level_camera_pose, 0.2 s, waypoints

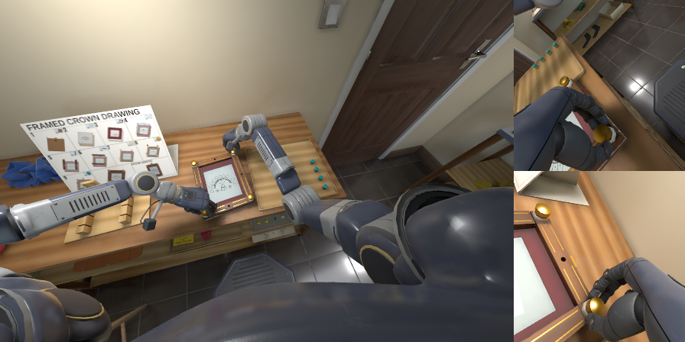R -108 611 502, 0 100 0, -80 0 60, 18, tips 14 30 124, 24 62 125, 6 64 125, -10 40 63, -21 39 57. L -196 613 212, 0 100 0, -100 0 -6, 22, tips 14 -30 124, 24 -67 126, 6 -68 125, -10 -43 56, -22 -42 51. Base. Head -13 57. Camera 1468, 0 84 54, 100 0 0
R473653375500600500420500560018t500500500i500500500m500500500r500500500l500500500 L451653303500600500400500494022t500500500i500500500m500500500r500500500l500500500 B500500500 E500500

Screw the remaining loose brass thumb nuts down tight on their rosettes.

R473653375499600500437499578002t504512496i499495499m500494497r500500497l501501498 L451653303500600501405501470022m500501500l501501500
